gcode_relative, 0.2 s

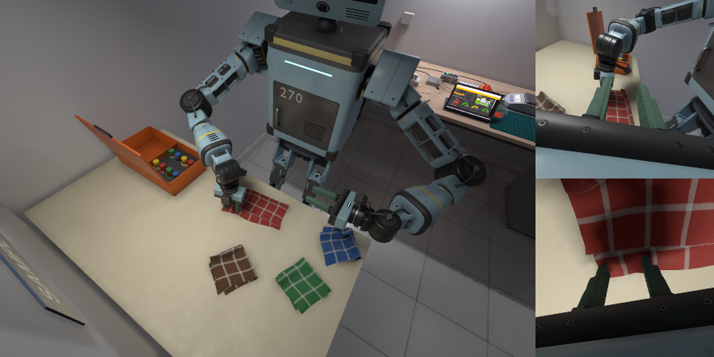R 426 -88 19, 0 -2 -100, -27 96 -2, 44. L 376 201 258, -1 -100 -10, -100 1 0, 34. Base. Camera 850 306 831, -58 -33 -74, -54 84 6

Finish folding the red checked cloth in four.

T1 G91 G1 X0.1 Y-0.1 Z-5.1
